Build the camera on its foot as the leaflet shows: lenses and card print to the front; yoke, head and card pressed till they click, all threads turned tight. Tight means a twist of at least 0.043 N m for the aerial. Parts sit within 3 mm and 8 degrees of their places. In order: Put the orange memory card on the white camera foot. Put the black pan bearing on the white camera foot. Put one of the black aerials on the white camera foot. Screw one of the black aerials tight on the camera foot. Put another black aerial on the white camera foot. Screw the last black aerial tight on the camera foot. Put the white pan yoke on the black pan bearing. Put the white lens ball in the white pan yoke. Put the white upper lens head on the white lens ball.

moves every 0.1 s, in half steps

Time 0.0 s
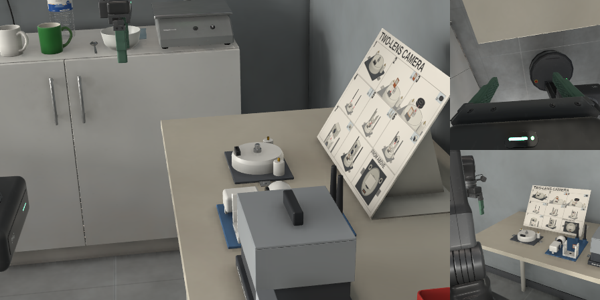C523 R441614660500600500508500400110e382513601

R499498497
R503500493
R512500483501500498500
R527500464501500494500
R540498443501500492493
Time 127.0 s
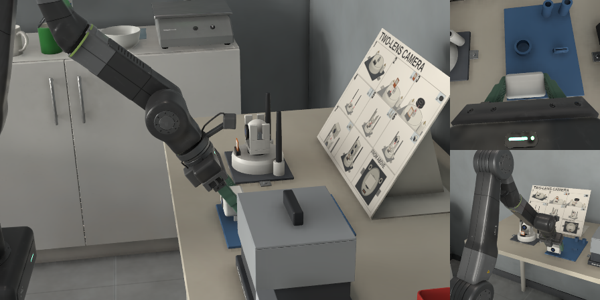C523 R503667576556583508514500401069e410549581

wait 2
R498492499
R497484501
R499470508
R500458520
R500444539
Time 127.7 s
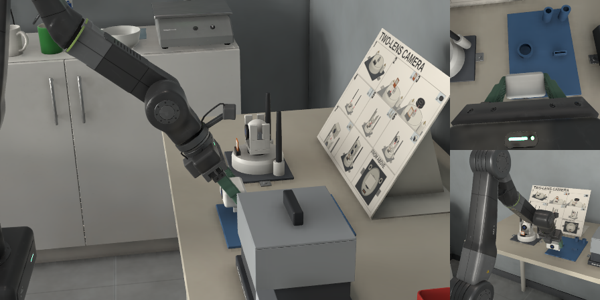C523 R503662578555583508514500401069e405547582

R498436558
R498434575
R499434587
R500434594
R501438597
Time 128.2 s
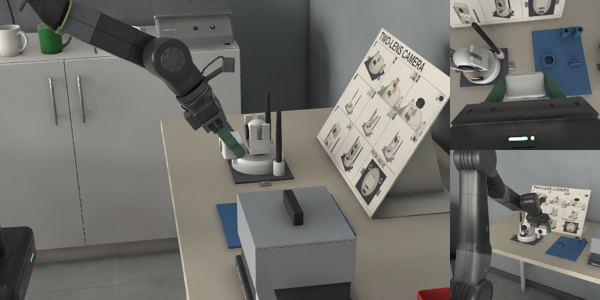C523 R503644599555583507514499401069e395544586

R507446599503500499500
R510458601
R523478597
R536494592
R545508577
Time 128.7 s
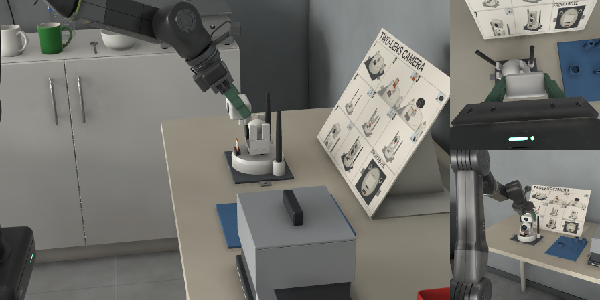C523 R509635625556583507513500401069e398546595

R545512557
R536510533
R523506517
R510502507
hold
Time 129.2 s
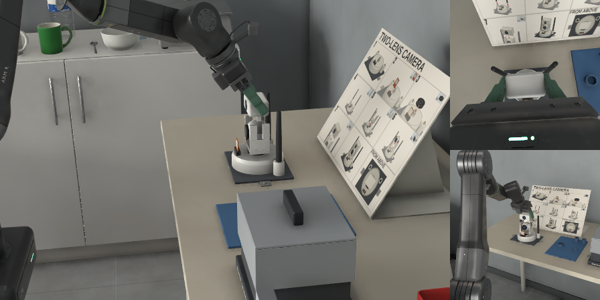C523 R517638634556583508513500401069e406550601

hold
hold
R499504497
R501508498
R501508498
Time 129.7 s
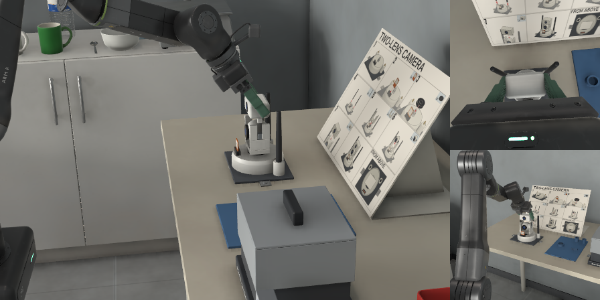C523 R517639634556583508514500401069e407551601

R498506499
R496504498
R495502498
R493500497
R493500497500502500500
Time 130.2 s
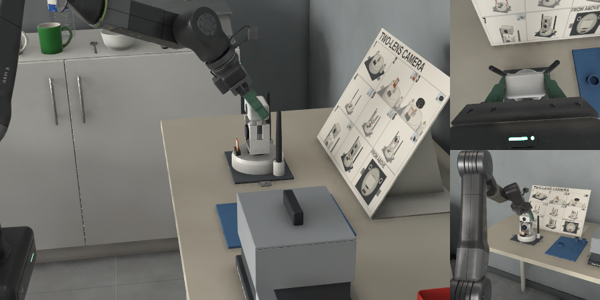C523 R517640634556582508513500401069e407551601

R496500498
R498500499
hold
hold
R498504499
R498508499
